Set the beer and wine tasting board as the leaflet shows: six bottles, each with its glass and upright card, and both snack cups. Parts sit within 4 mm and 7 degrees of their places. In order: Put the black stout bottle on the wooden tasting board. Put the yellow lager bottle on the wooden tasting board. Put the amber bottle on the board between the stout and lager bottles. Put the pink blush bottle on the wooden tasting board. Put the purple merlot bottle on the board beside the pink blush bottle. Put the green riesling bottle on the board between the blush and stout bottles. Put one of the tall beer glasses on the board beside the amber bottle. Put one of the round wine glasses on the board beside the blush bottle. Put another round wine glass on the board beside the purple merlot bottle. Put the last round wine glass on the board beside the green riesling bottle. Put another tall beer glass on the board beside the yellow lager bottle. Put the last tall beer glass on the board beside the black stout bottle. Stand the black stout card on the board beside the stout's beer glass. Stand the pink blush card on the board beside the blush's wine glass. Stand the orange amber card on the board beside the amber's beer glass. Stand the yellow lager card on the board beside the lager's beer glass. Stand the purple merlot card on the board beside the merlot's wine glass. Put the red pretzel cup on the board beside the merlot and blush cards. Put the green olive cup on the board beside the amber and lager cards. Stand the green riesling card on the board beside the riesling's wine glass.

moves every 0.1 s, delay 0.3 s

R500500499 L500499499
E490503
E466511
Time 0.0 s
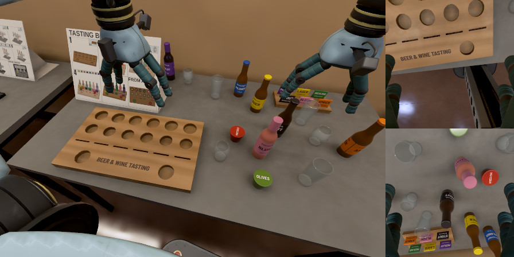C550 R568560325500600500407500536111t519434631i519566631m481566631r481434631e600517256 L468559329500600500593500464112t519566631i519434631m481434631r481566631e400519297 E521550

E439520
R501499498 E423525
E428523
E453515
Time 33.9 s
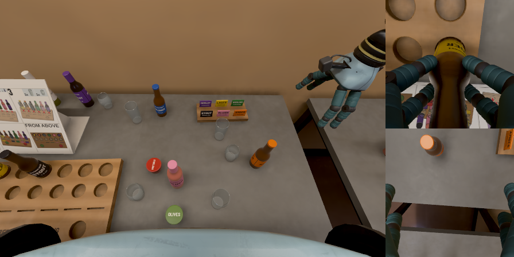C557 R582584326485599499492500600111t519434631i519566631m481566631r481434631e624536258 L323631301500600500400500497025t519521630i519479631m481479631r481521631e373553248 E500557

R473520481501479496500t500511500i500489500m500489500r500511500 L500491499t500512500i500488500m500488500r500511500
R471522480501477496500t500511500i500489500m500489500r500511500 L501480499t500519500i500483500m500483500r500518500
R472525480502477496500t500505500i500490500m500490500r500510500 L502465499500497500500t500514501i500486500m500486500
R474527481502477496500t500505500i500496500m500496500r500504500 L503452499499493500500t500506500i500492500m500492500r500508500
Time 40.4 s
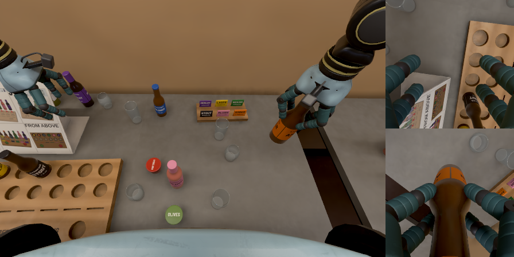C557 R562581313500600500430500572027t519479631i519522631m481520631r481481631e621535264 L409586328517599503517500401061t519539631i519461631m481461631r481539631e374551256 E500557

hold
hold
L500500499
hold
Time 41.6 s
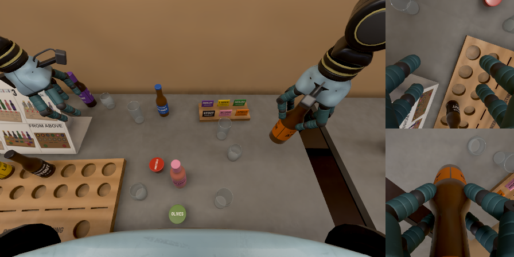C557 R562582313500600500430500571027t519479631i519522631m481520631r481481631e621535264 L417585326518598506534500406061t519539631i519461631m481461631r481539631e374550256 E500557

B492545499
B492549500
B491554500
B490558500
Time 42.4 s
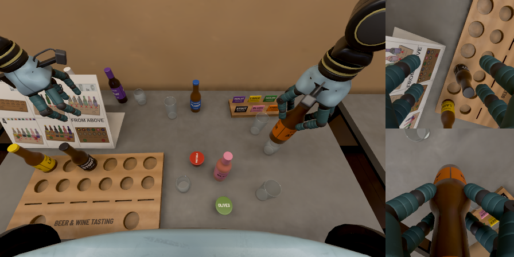C557 R562582313500600500430500571027t519479631i519522631m481520631r481481631e624535264 L417585326518598506534500406061t519539631i519461631m481461631r481539631e377550256 E500557

Ri501476490m501479491r501521491 B489567500
Ri501476490m501479491r501521491 B488567500
Ri501476490m501478491r501521491 B488567499
Ri501476490m501478491r501521491 B489566499
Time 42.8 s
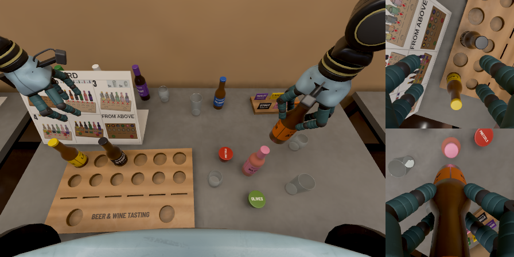C557 R562582313500600500430500571027t519479631i519522631m481520631r481481631e621535264 L417585326518598506534500406061t519539631i519461631m481461631r481539631e374550256 E500557

Ri501476490m501478491r501521491 B490564500
Ri501476490m501478491r501521491 B490560500
Ri502476490m502478491r502521491 B490557499
Ri502476490m502478491r502521491 B491554499
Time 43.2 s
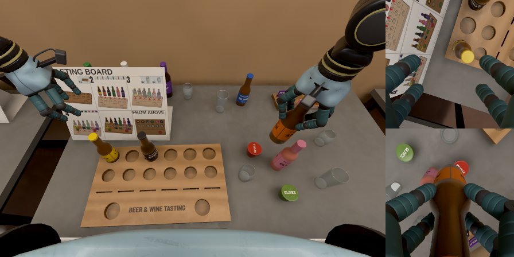C557 R562582313500600500430500571027t519479631i519522631m481520631r481481631e621535264 L417585326518598506534500406061t519539631i519461631m481461631r481539631e374550256 E500557

Ri502476490m502478491r502521491 B491550500
Ri502476490m502478491r502521491 B492545500
Ri502476490m502478491r502521491 B493540500
Ri502476490m502478491r502521491 B494534500
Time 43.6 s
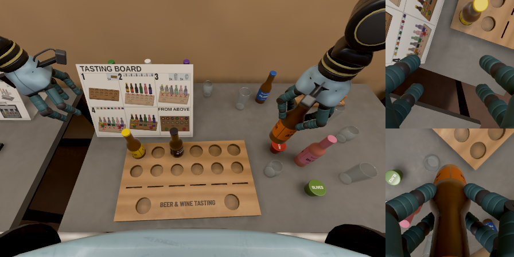C557 R563582313500600500430500571027t519479631i519522631m481520631r481481631e621535264 L417585326518598506534500406061t519539631i519461631m481461631r481539631e375550256 E500557

Rt499514495i502476490m502478491r502521491 B495528500
Ri502476490m502478491r502521491 B497522499
Ri502476490m502478491r502521491 B498516499
Ri502476490m502478491r502521491 B498509500
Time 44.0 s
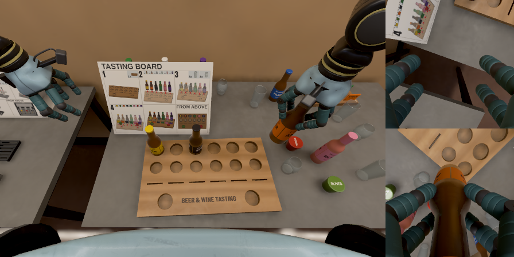C557 R563582313500600500430500571027t519479631i519522631m481520631r481481631e623535264 L417585326518598506534500406061t519539631i519461631m481461631r481539631e377550257 E500557

Ri502476490m502478491r502521491
Ri502476490m502478491r502521491
Ri502476490m502478491r502521491
Ri502476490m502478491r502521491
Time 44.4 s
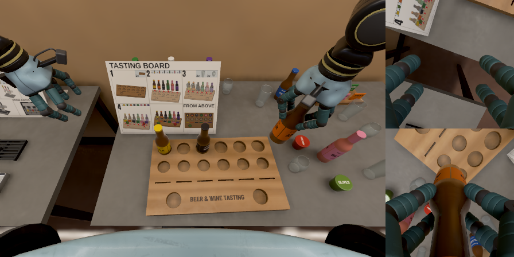C557 R563582313500600500430500572027t519479631i519522631m481520631r481481631e622535264 L417585326518598506534500406061t519539631i519461631m481461631r481539631e375550256 E500557

Ri502476490m502478491r502521491
Ri502476490m502478491r502521491
Ri502476490m502478491r502521491
Ri502476490m502478491r502521491
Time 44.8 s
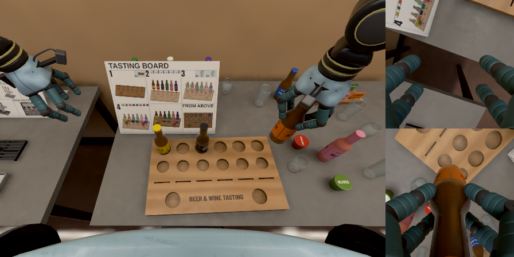C557 R562582313500600500430500572027t519479631i519522631m481520631r481481631e620535264 L417585326518598506534500406061t519539631i519461631m481461631r481539631e374550256 E500557

Ri502476490m502478490r502521491
Ri502476490m502478490r502521491
Ri502476490m502478491r502521491 L500499499
Ri502476490m502479491r502521491
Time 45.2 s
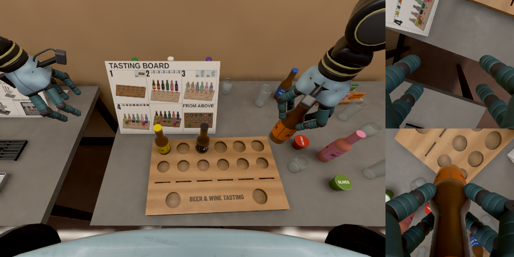C557 R562582313500600500430500571027t519479631i519522631m481520631r481481631e621535264 L417585326518598506534500406061t519539631i519461631m481461631r481539631e374550256 E500557

Ri502476490m502479491r502521491
R497499497500499500500i502476490m502479491r502521491
R488500492500497500500i502476490m502479491r502521491
R476502486500494500500i502476490m502479491r502521491
R461504480500491500500i502476490m502479491r502521491
R451506475500488500500i502476490m502479491r502521491
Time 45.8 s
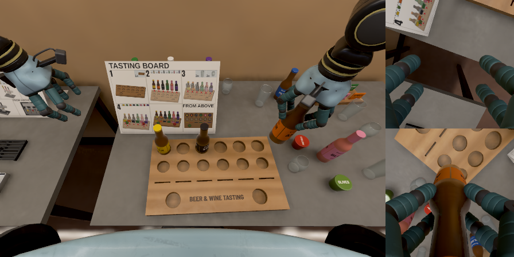C557 R562582313500600500430500571027t519479631i519522631m481520631r481481631e621535264 L417585326518598506534500406061t519539631i519461631m481461631r481539631e374550256 E500557

R445507472500486500500i502476490m502479491r503521491e477483532
R442508472500485501500i503476490m503479491r503521491e470480535
R440508477500485501500i503476490m503479491r503521491
R438509484500486501500t498514495i503476490m503479491r503521491
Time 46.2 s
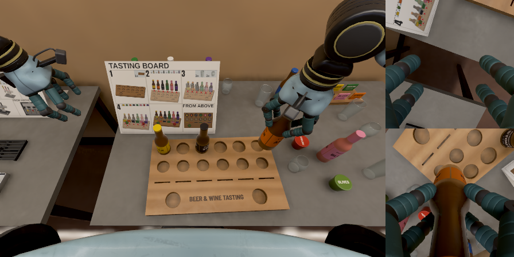C557 R551583308501600500424500565027t519479631i519522631m481520631r481481631e617532270 L417585326518598506534500406061t519539631i519461631m481461631r481539631e374550256 E500557

R437509494500486501500i503476490m503479491r503521491
R438510506500486502500i503476490m503479491r503521491
R441509518500485502500i503476490m503479491r503521491e444497535
R445509528500485502500i503476490m503478491r503521491
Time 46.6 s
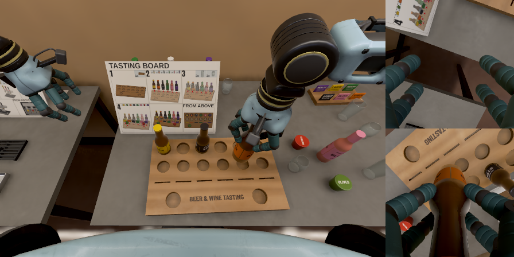C557 R534586301501600500415501552027t519479631i519522631m481520631r481481631e605525283 L417585326518598506534500406061t519539631i519461631m481461631r481539631e374550256 E500557

R450511536500485501500i503476490m503478491r503521491
R454515540501485501500i503476490m503478491r503521491
R459523541501485501500i503476490m503479491r503521491
R465532537501486502500i503476490m503479491r503521491
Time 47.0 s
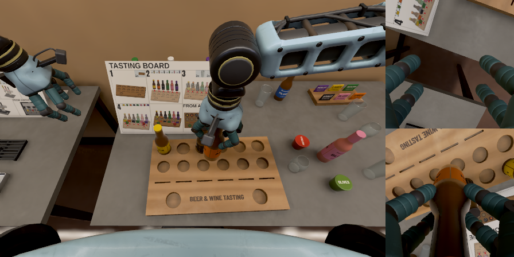C557 R512590305501600500407501536027t519479631i519522631m481520631r481481631e586524296 L417585326518598506534500406061t519539631i519461631m481461631r481539631e375550256 E500557

R472543531501486502500i503476490m503478491r503521491e465527513
R478551524501486501500i503476490m503478491r503521491e470529510
R486556516501486501500i503476490m503478491r503521491e475531508
R491556510502487501500i503476490m503478491r503521491e483530505
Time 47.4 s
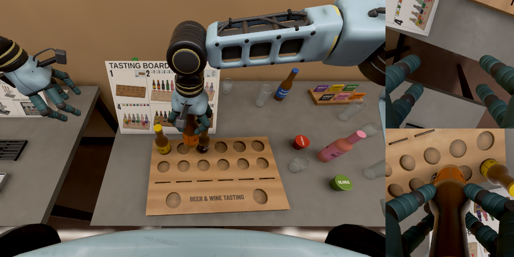C557 R497598319501600499402501519027t519479631i519522631m481520631r481481631e571530303 L417585326518598506534500406061t519539631i519461631m481461631r481539631e375550256 E500557

R496548505502489501500i503476490m503478491r503521491e489525503
R499535502502492501500i503476490m503478491r503521491
R501520500i503476490m503479491r503521491
Ri503476490m503478491r503521491
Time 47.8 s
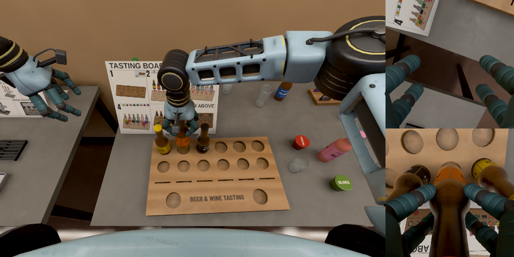C557 R491614325501600499400501505027t519479631i519522631m481520631r481481631e562540306 L417585326518598506534500406061t519539631i519461631m481461631r481539631e375550256 E500557

Ri503476490m503478491r503521491
R501499499500500500500i503476490m503478491r503521491
R501498499i503476490m503478491r503521491
Ri503476490m503478491r503521491
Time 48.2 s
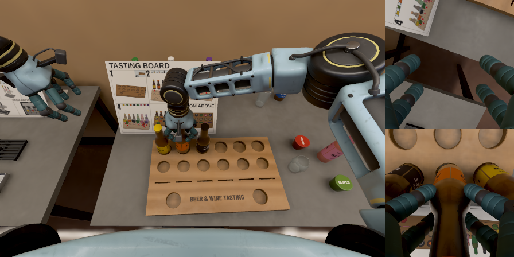C557 R490626326500600500400500496027t519479631i519522631m481520631r481481631e560545306 L417585326518598506534500406061t519539631i519461631m481461631r481539631e375550256 E500557

Ri503476490m503478491r503521491
Ri503476490m503478491r503521491
Ri503476490m503478491r503521491
Ri503476490m503478491r503521491
Ri503476490m503478491r503521491
Ri503476490m503478491r503521491
Ri503476490m503478491r503521491
Ri503476490m503478491r503521491
Ri503476490m503478491r503521491
Ri503476490m503478491r503521491
R502498499i503476490m503478491r503521491
R504498500i503476490m503478491r503521491
R504503500i503476490m503478491r503521491
R503511500i503476490m503478491r503521491
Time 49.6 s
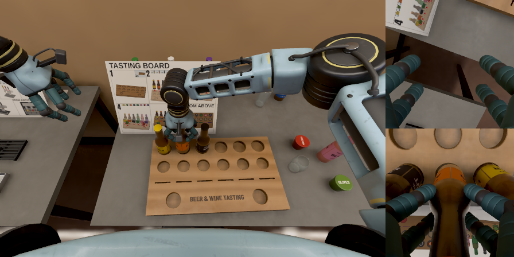C557 R490626326500600500400500496027t519479631i519522631m481520631r481481631e560545306 L417585326518598506534500406061t519539631i519461631m481461631r481539631e375550256 E500557

R502515499i503476490m503478491r503521491
R501513499i503476490m503478491r503521491
R501508499i503476490m503478491r503521491
R501503499i503476490m503478491r503521491
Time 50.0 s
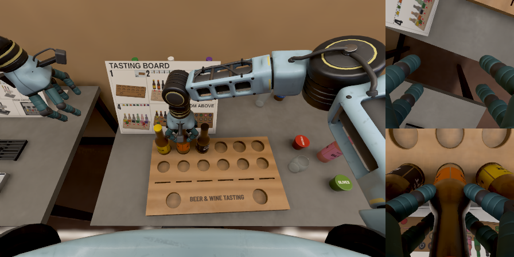C557 R491628327500600500400500496027t519479631i519522631m481520631r481481631e560546306 L417585326518598506534500406061t519539631i519461631m481461631r481539631e375550256 E500557

Ri503476490m503478491r503521491
Ri503476490m503478491r503521491
Ri503476490m503478491r503521491
Ri503476490m503478491r503521491
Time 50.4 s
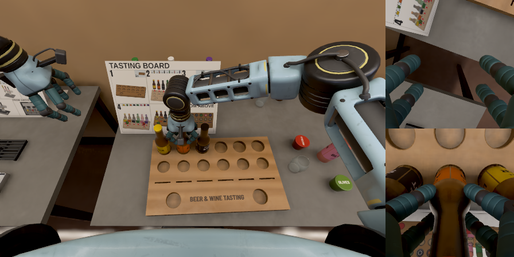C557 R491631327500600500400500496027t519479631i519522631m481520631r481481631e559548306 L417585326518598506534500406061t519539631i519461631m481461631r481539631e375550256 E500557

R501499499t499509498i502484495m502486495r502514495
Rt500502499i500496499m500497499r500503499
R501498498t500498500i500502500m500502500r500498500
R501497498t500497500i500504500m500503500r500497500
R501493499t500494500i500506500m500507500r500492500
R501482499t500480500i500519500m500521500r500478500
R502468499t500483500i500516500
R505452500t500489500i500512500m500514500r500486500e509474498
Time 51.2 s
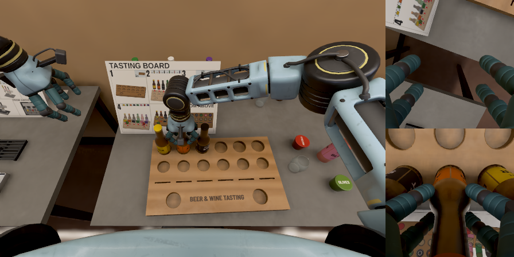C557 R491631327500600500400500496032t519476631i519525631m481522631r481478631e559548306 L417585326518598506534500406061t519539631i519461631m481461631r481539631e375550256 E500557

R510442500m500505500r500495500
R522439501i500501500m500501500
R535444503500501500500
R549455505
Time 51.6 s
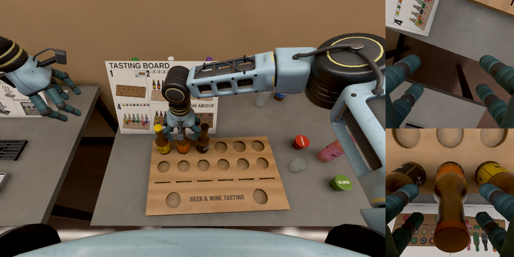C557 R491622327500600500400500496064t519459631i519540632m481540631r481459631e562543306 L417585326518598506534500406061t519539631i519461631m481461631r481539631e375550256 E500557

R560468507e550484484
R567481507e553492481
R570491507e553498478
R571498507499501499500r500501500e551502475
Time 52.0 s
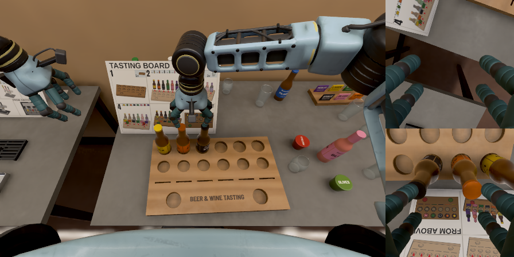C557 R501603328499600501400499497066t519459631i519541632m481541631r481458631e573534304 L417585326518598506534500406061t519539631i519461631m481461631r481539631e375550256 E500557

R572502506e549505472
R572503505e546508470
R573504503e544509467
R573504501e540509465
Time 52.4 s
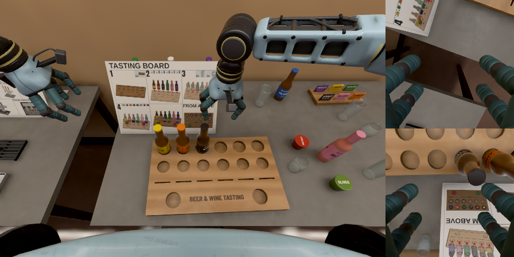C557 R523599331499600501400499497066t519459631i519541632m481541631r481458631e591532296 L417585326518598506534500406061t519539631i519461631m481461631r481539631e374550256 E500557

R573505499e537510463
R572505497500501499500e533511462
R572505496
R572505494
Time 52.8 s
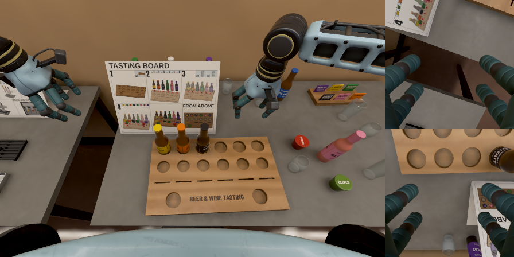C557 R546600333499600500400499498066t519459631i519541632m481541631r481459631e607535285 L417585326518598506534500406061t519539631i519461631m481461631r481539631e374550256 E500557

R572505492
R572505489499501499500
R571505488
R571504486
